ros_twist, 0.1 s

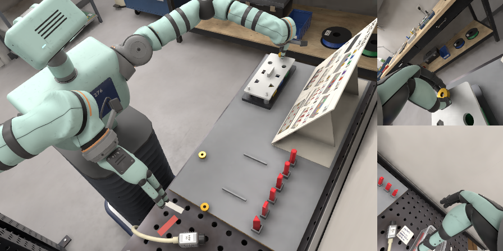R 525 -110 367, 0 0 -100, 100 0 0, 81, tips 13 -10 103, 18 89 104, 3 89 105. L 402 675 86, -1 0 -100, 44 -90 -1, 19, tips 12 -24 104, 17 -54 105, 4 -56 105. Base. Camera 823 -190 866, -51 38 -78, 75 64 -18

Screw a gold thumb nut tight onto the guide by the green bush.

right_twist: {linear: {x: 0.000, y: 0.000, z: 0.000}, angular: {x: 0.00, y: 0.00, z: 0.00}}
right_gripper: {position: 0.081}
right_thumb: {thumb_x: 0.000, thumb_y: 0.000, thumb_z: 0.000}
right_index: {index_x: 0.000, index_y: 0.000, index_z: 0.000}
right_middle: {middle_x: 0.000, middle_y: 0.000, middle_z: 0.000}
left_twist: {linear: {x: 0.006, y: 0.000, z: -0.009}, angular: {x: 0.00, y: 0.00, z: 0.00}}
left_gripper: {position: 0.004}
left_thumb: {thumb_x: 0.000, thumb_y: 0.000, thumb_z: 0.000}
left_index: {index_x: 0.000, index_y: 0.000, index_z: 0.000}
left_middle: {middle_x: 0.000, middle_y: 0.000, middle_z: 0.000}
cmd_vel: {linear: {x: 0.000, y: 0.000}, angular: {z: 0.00}}
